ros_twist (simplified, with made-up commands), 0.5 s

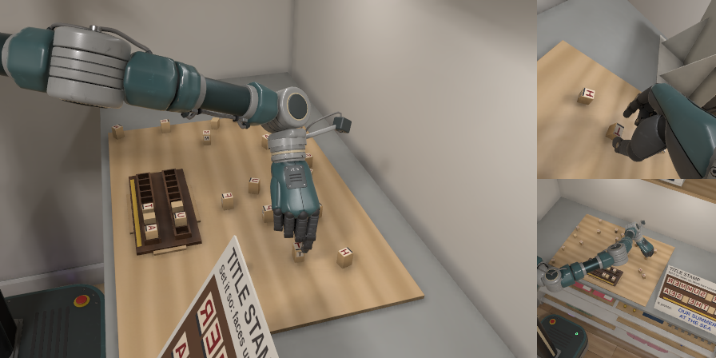R 630 -428 63, 0 0 -100, -9 -100 0, 21, tips 15 22 124, 15 72 126, 6 44 74, -10 40 66, -22 39 59. Base. Camera 390 -1030 643, 23 78 -58, 96 -27 1

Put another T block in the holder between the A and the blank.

twist: {linear: {x: -0.007, y: 0.001, z: -0.041}, angular: {x: 0.00, y: 0.00, z: 0.00}}
gripper: {position: 0.011}
thumb: {thumb_x: 0.000, thumb_y: 0.014, thumb_z: 0.000}
index: {index_x: 0.000, index_y: -0.019, index_z: 0.000}
middle: {middle_x: 0.000, middle_y: 0.000, middle_z: 0.000}
ring: {ring_x: 0.000, ring_y: 0.000, ring_z: 0.000}
little: {little_x: 0.000, little_y: 0.000, little_z: 0.000}
cmd_vel: {linear: {x: 0.000, y: 0.000}, angular: {z: 0.000}}
